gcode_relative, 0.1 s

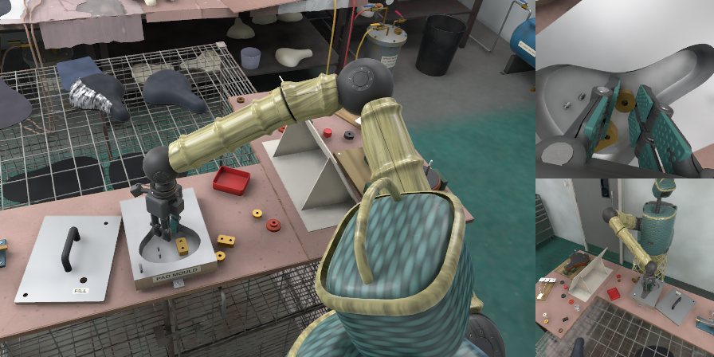R 716 97 915, 4 2 -100, 54 -84 0, 22. Base. Camera -99 324 1906, 61 -39 -69, -48 -87 7

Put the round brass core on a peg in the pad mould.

G91 G1 X-0.8 Y-0.4 Z-0.3 A-0.3 B0.8 C0.0 S37.6
